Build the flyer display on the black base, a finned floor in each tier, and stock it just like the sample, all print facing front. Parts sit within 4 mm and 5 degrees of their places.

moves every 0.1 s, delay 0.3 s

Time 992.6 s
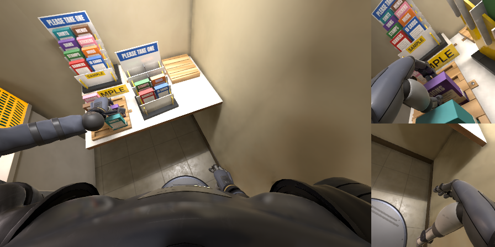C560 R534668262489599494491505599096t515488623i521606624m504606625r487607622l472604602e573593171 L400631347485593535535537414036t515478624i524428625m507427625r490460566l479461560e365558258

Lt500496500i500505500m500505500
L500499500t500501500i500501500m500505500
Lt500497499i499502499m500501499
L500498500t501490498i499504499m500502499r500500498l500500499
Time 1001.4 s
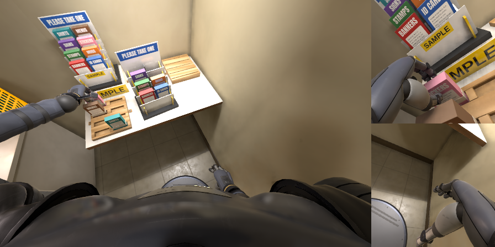C560 R534668262489599494491505599096t515488623i521606624m504606625r487607622l472604602e573593171 L364631368486593535536538415025t515474624i524434626m506434625r490460566l479461559e365558260

L502489500i499506498r500500497l501500497
L504477501i499508498m499507498r500500497
L512465503500500500500r500500497l501499498
L521458504499500500500r500500497l500500498
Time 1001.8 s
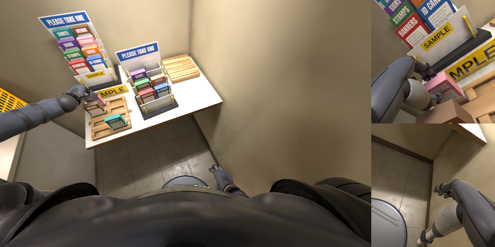C560 R534668262489599494491505599096t515488623i521606624m504606625r487607622l472604602e573593171 L364631368486593534536537415023t515473624i524435625m507434625r490460564l479461558e365558260

L526455505r500500497l500500498
L527454506499499500500e500488504
L527453506t502486496r500499498l500499498e501487507
L528453506
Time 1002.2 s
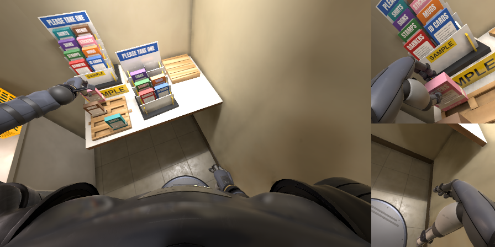C560 R534668262489599494491505599096t515488623i521606624m504606625r487607622l472604602e573593171 L369618369486593534536537414022t515472624i523436625m506436625r490460560l479460555e364554258

L528454506499499499500
L528454506t501486496r500499499l500499498
L527453506
L527453505499500500500
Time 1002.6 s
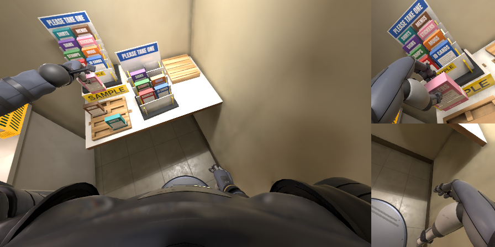C560 R534668262489599494491505599096t515488623i521606624m504606625r487607622l472604602e573593171 L381598371485593533537536414022t515472624i523436625m506436625r490459558l479460553e364550260

L527453505r499499499e510485520
L528453506499499499500e511482522
L528453506
L528454506499499500500
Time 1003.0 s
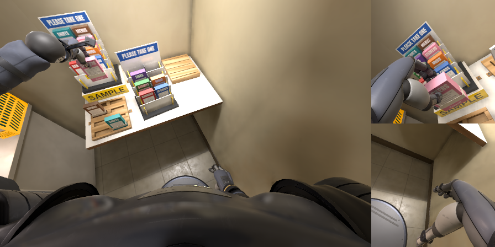C560 R534668262489599494491505599096t515488623i521606624m504606625r487607622l472604602e573593171 L393578374486594532538535414022t515472624i523436625m506436625r490459557l478459551e367546267

L530456506499499500500
L533462507
L541476509499499499500e525482529
L549492510498499499500
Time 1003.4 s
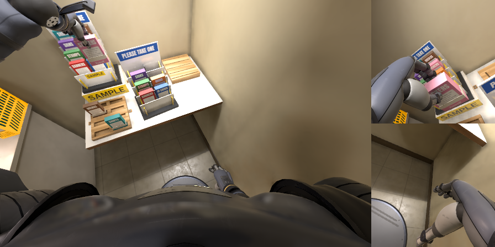C560 R534668262489599494491505599096t515488623i521606624m504606625r487607622l472604602e573593171 L405558376486594530539533414022t515472624i523436625m506436625r490458556l478459551e372539277

L553502511498499500500
L552507511499498500500
L547516510499498499500
L542527508e528504522
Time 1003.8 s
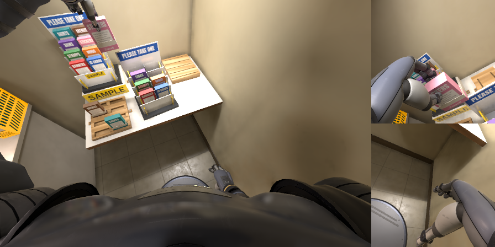C560 R534668262489599494491505599096t515488623i521606624m504606625r487607622l472604602e573593171 L419547379487595528541531414022t515472624i523436625m506436625r490458556l478459551e383532290

L538536507499500499500
L534539507
L530540507499499500500
L526538506
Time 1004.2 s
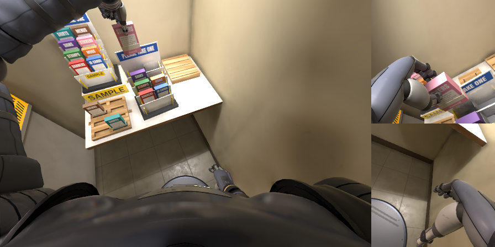C560 R534668262489599494491505599096t515488623i521606624m504606625r487607622l472604602e573593171 L443554384487596526543529414022t515472624i523436625m506436625r490458556l478459551e396532302

L517531503
L509523501500500499500e507509504
L502512500
hold
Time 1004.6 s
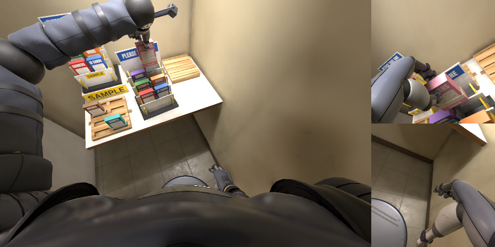C560 R534668262489599494491505599096t515488623i521606624m504606625r487607622l472604602e573593171 L456571387487596524544528415022t515472624i523436625m506436625r490458556l478459551e406539308

hold
hold
L501506499t500486497r500499499
L500514499499499500500
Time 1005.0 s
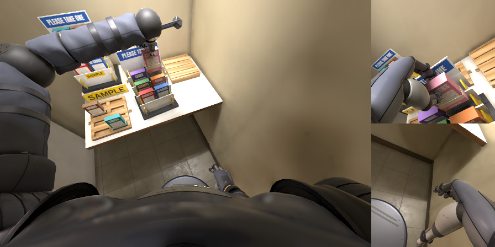C560 R534667262489599494491505599096t515488623i521606624m504606625r487607622l472604602e573593171 L459578387488596524544527415022t515472624i523436625m506436625r490458556l478459551e408542309

L500519500
L500520501
L500523500
L500524499
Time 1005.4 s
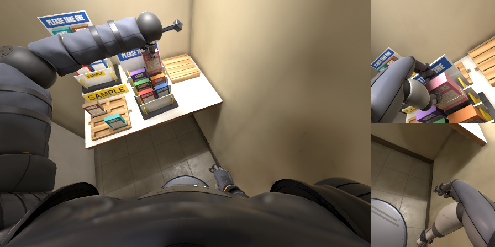C560 R534667262489599494491505599096t515488623i521606624m504606625r487607622l472604602e573593171 L459581387487596523545527415022t514472624i523436625m506436625r490457556l478459551e408543310

L500523498e501509500
L501521499e501506500
L501517499
L500512499
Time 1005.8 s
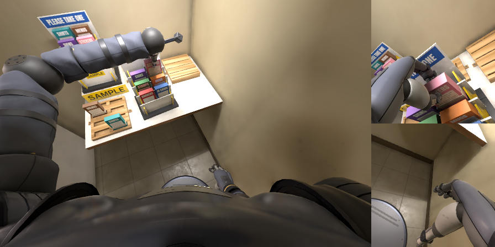C560 R534667262489599494491505599096t515488623i521606624m504606625r487607622l472604602e573593171 L459591387487596523545526415022t514472625i523436625m506436625r490457556l478459551e408549310

L500505500
hold
hold
L500501499t501489497i500505499m500504498
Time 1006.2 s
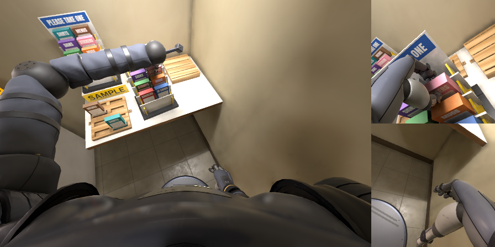C560 R534668262489599494491505599096t515488623i521606624m504606625r487607622l472604602e573593171 L459599387487596523545526415022t514472625i523436625m506436625r490457556l478459551e408552309

Lt500496499i500502499m500502499
L500501500t500501500i500499500m500499500
L500499500500500501500t500502500i500498500m500498500
L500490499503500502500t500503500i500497500m500497500
L500481498506500504500t500504500i500496500m500496500
L496480493507504506500
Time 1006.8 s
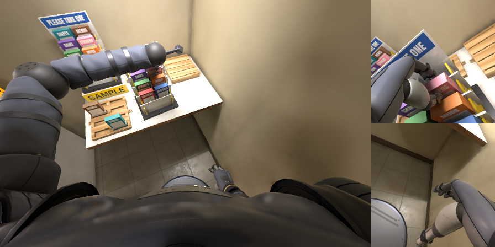C560 R534668262489599494491505599096t515488623i521606624m504606625r487607622l472604602e573593171 L459599387487596523545527415023t514473624i524435625m506435625r490457556l478459551e408552310

L491485486505508508500r500501501l500501501
L485492481502512510500t501500500i500499500r500501502
L482498478500514511500t501502500i500496500m500497500r500502506l500501504e470489483
L481500477500515511500r500501504
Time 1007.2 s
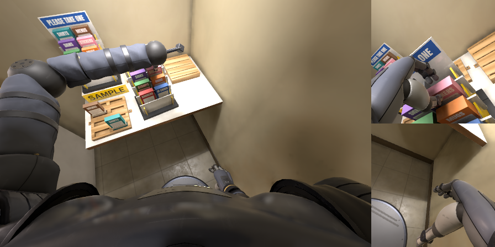C560 R534668262489599494491505599096t515488623i521606624m504606625r487607622l472604602e573593171 L458593386482594530541535416032t514477625i524431625m506430625r490457556l478459551e407550309

L481500477500515512500t500503500i500496500m500496500l501501506
L482500477500514512500t500503500i500497500m500497500r500500502
L482501476499514511500t500504500i500497500m500497500l501501504
L481503476499515511500t500504500i500496500m500496500r500500502l500500502
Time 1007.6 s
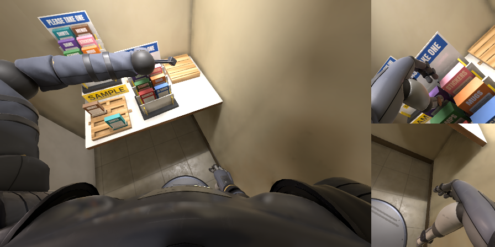C560 R534668262489599494491505599096t515488623i521606624m504606625r487607622l472604602e573593171 L452591378476590536521541411035t515478624i524428625m506428625r490459560l478460553e395546302

L481505477500515511500r500500502
L481508477500515511500t500505500i500496500m500496500r500500502
L482511477499514511500r500500502e478498470
L482515476499514512500t501505500i500495500m500495500
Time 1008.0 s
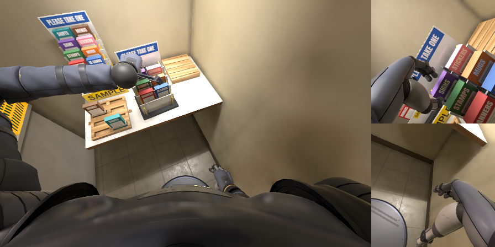C560 R534668262489599494491505599096t515488623i521606624m504606625r487607622l472604602e573593171 L442591367468585543490542410044t515483624i524424625m506423625r490459563l479461559e382544291

L481518476500515512500i500497500m500497500
L481520477499515511500t500505500i500495500m500495500
L481521477499515511500
L481521476500515511500t500505500i500495500m500495500
